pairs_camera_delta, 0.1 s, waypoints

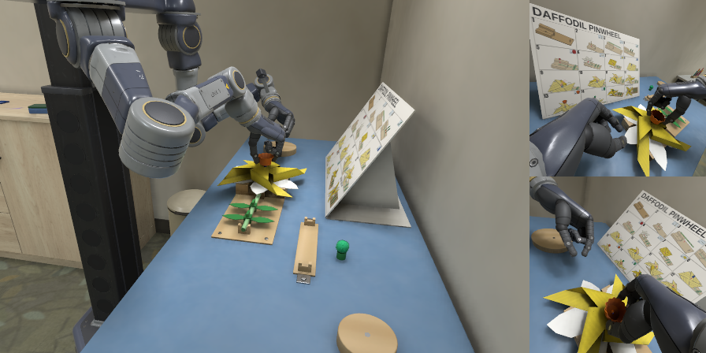R 4 -49 910, -7 83 55, 95 -12 30, 20, tips 15 22 124, 15 69 126, 6 44 69, -10 41 61, -21 40 55. L 29 -125 1042, -35 84 -42, -91 -19 38, 1, tips 15 -35 125, 16 -58 125, 7 -44 74, -10 -40 66, -21 -39 59. Base. Camera 1182, 3 -92 -39

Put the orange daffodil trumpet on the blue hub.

R: position x=-2 y=+0 z=+0 grip=-14 thumb thumb_x=+0 thumb_y=+2 thumb_z=-1 index index_x=+0 index_y=-2 index_z=+0 middle middle_x=+0 middle_y=+0 middle_z=+0 ring ring_x=+0 ring_y=+0 ring_z=+0 little little_x=+0 little_y=+0 little_z=+0 | L: position x=+0 y=+0 z=-1 grip=+1 thumb thumb_x=+0 thumb_y=+0 thumb_z=+0 index index_x=+0 index_y=-1 index_z=+0 middle middle_x=+0 middle_y=+0 middle_z=+0 ring ring_x=+0 ring_y=+0 ring_z=+0 little little_x=+0 little_y=+0 little_z=+0 | base forward=+0 left=+0 turn_left=+0.0
